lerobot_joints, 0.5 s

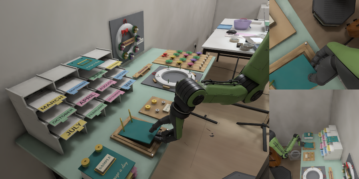R joints 6 9 105 -95 -145, 488 -284 37, 69 -45 -57, -45 34 -82, 15, tips 16 32 124, 24 63 126, 6 61 125, -10 41 63. Torso joints 756. Base. Camera 723 110 518, -32 -78 -53, -91 41 -5
{"j1.pos": 6.0, "j2.pos": 9.4, "j3.pos": 104.9, "j4.pos": -94.8, "j5.pos": -145.0, "grip.pos": 16, "thumb_x.pos": 15.6, "thumb_y.pos": 31.5, "thumb_z.pos": 124.0, "index_x.pos": 24.2, "index_y.pos": 62.7, "index_z.pos": 125.6, "middle_x.pos": 6.2, "middle_y.pos": 61.0, "middle_z.pos": 125.0, "ring_x.pos": -10.3, "ring_y.pos": 41.1, "ring_z.pos": 63.2, "t1.pos": 755.8, "forward.pos": 0.0, "left.pos": 0.0, "turn_left.pos": 0.0}

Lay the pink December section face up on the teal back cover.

{"j1.pos": 3.9, "j2.pos": 7.3, "j3.pos": 107.5, "j4.pos": -95.7, "j5.pos": -145.2, "grip.pos": 17, "thumb_x.pos": 15.5, "thumb_y.pos": 31.7, "thumb_z.pos": 124.0, "index_x.pos": 24.4, "index_y.pos": 63.1, "index_z.pos": 124.8, "middle_x.pos": 6.8, "middle_y.pos": 62.6, "middle_z.pos": 125.0, "ring_x.pos": -10.4, "ring_y.pos": 40.3, "ring_z.pos": 66.3, "t1.pos": 755.8, "forward.pos": 0.2, "left.pos": 0.0, "turn_left.pos": 0.0}
